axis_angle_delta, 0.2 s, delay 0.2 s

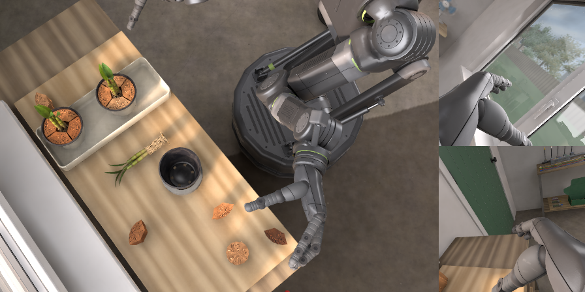R 538 -170 179, 78 13 -61, 19 -98 3, 96, tips 15 -12 123, 21 106 124, 4 106 125, -13 107 122, -28 104 102. L 413 503 427, 95 30 4, 30 -93 -19, 96, tips 15 12 123, 21 -106 124, 4 -106 125, -13 -107 122, -28 -104 102. Base. Camera 527 559 1239, -9 -27 -96, -94 33 0

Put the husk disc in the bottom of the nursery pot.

right position: -0.2 0.1 -0.3; rotation: 0.80 0.32 -0.52 1.9; thumb: 0.0 0.0 0.0; ring: 0.0 0.0 0.0
left position: 0.0 0.0 0.0; rotation: 0.89 -0.43 0.15 0.1
